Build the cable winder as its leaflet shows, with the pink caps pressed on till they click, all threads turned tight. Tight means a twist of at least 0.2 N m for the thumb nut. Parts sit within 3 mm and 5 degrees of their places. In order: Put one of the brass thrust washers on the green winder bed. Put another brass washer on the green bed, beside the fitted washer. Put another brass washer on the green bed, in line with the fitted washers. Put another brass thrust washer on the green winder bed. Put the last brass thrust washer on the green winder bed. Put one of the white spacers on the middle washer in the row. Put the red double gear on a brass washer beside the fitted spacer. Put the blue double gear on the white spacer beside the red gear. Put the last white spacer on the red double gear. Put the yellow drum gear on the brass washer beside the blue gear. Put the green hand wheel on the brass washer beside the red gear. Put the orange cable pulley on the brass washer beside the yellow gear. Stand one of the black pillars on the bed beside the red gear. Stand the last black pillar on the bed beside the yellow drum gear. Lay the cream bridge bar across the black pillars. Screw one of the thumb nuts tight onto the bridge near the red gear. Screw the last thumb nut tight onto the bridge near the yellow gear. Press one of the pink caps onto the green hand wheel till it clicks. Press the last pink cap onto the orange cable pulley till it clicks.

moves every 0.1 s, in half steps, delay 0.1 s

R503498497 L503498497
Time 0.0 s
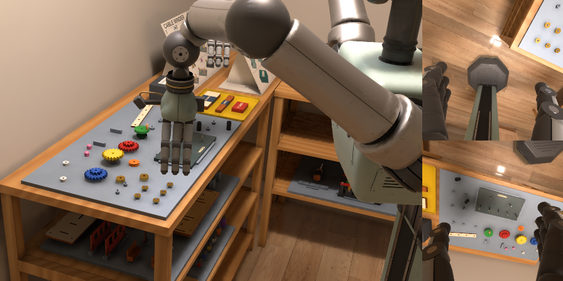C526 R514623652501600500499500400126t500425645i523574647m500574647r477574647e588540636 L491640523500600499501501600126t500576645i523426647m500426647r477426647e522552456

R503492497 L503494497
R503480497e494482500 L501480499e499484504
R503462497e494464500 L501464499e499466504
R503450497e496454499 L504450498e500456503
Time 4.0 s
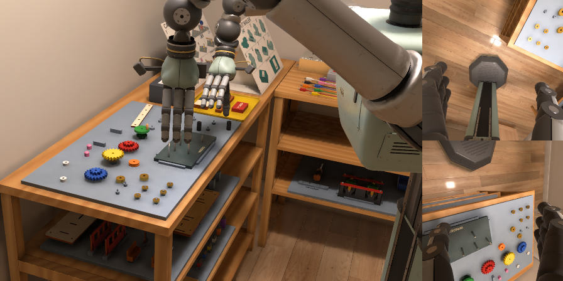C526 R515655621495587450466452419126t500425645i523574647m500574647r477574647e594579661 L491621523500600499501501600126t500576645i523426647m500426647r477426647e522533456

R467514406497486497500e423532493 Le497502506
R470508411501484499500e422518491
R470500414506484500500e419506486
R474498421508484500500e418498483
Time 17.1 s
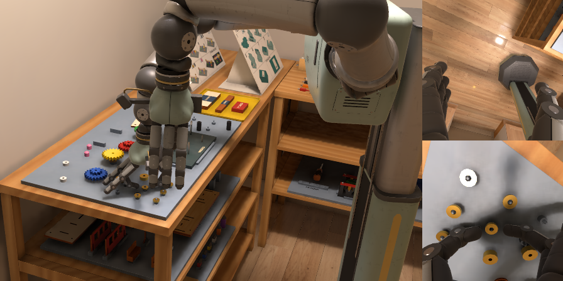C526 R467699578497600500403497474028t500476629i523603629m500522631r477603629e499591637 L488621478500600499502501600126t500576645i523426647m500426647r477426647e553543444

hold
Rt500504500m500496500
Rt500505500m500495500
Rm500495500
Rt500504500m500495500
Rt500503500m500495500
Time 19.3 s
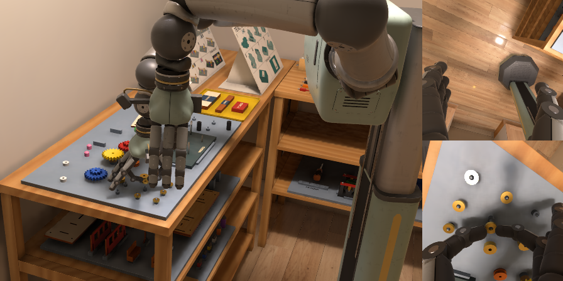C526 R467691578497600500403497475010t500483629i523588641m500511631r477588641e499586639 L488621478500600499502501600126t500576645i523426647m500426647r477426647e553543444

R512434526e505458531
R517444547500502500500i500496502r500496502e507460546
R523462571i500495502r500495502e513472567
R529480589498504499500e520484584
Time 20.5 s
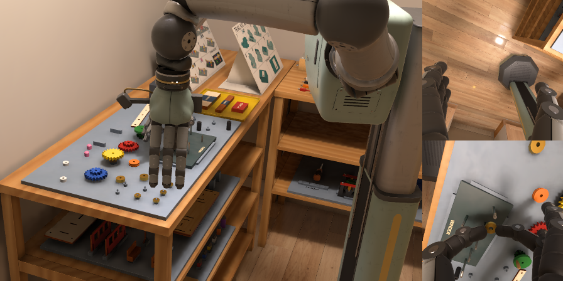C526 R483680630496600499402496481010t500483629i523578645m500511631r477578645e519577688 L488621478500600499502501600126t500576645i523426647m500426647r477426647e553543444

R516528546501502498500
R510518525
R505508510
hold
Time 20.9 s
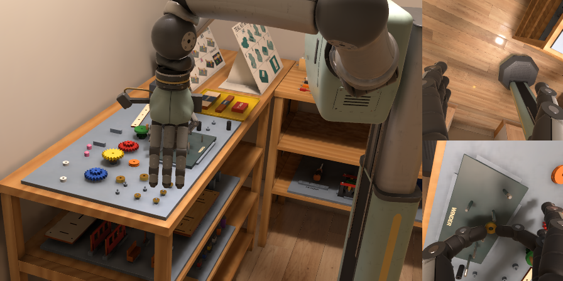C526 R485685636497600500402497482010t500483629i523578645m500511631r477578645e523579693 L488621478500600499502501600126t500576645i523426647m500426647r477426647e553543444

hold
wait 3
R501500498
hold
hold
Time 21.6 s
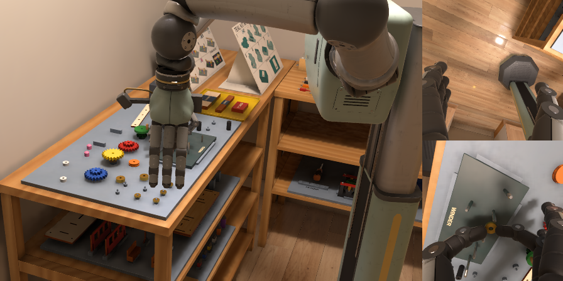C526 R485685636497600500402497482010t500483629i523578645m500511631r477578645e522580692 L488621478500600499502501600126t500576645i523426647m500426647r477426647e553543444

hold
R501500498
R497502497
R494504498
R494504498
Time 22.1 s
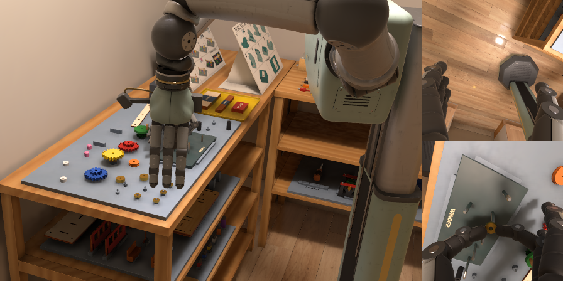C526 R485686635497600500402497482010t500483629i523578645m500511631r477578645e522580692 L488621478500600499502501600126t500576645i523426647m500426647r477426647e553543444

R498504499
R500506500
R502506501
R502506501
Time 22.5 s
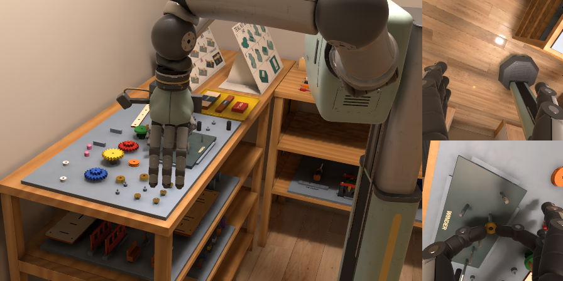C526 R484687635497600500402497482010t500483629i523578645m500511631r477578645e521581691 L488621478500600499502501600126t500576645i523426647m500426647r477426647e553543444

R502506501
R502506501
R502508501
R503510500
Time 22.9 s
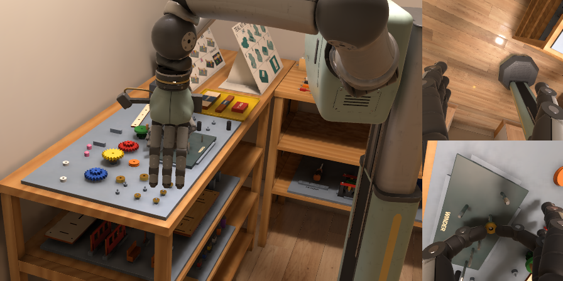C526 R484689635497600500402497482010t500483629i523578645m500511631r477578645e521582691 L488621478500600499502501600126t500576645i523426647m500426647r477426647e553543444

R503510500
R502510501
R502510501
R503508500
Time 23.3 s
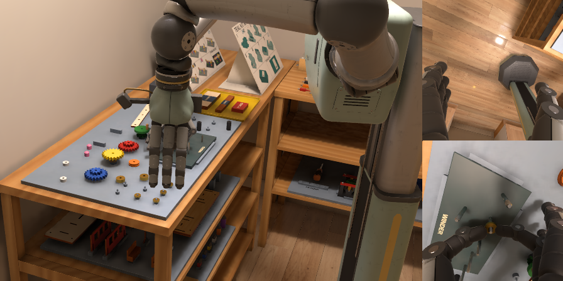C526 R484691635497600500402497482010t500483629i523578645m500511631r477578645e521583691 L488621478500600499502501600126t500576645i523426647m500426647r477426647e553543444

R503510500
R503510500
R502510501
R500510500e495498496
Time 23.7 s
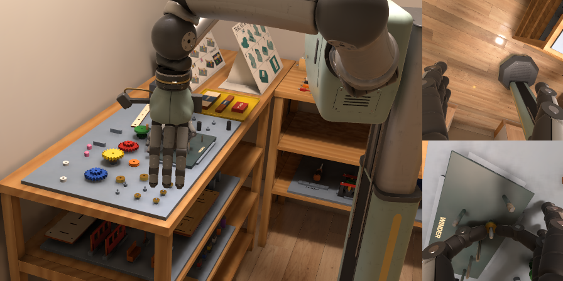C526 R484693635497600500402497482010t500483629i523578645m500511631r477578645e520584690 L488621478500600499502501600126t500576645i523426647m500426647r477426647e553543444

R500510500
R502508501
R502508501
R503510500
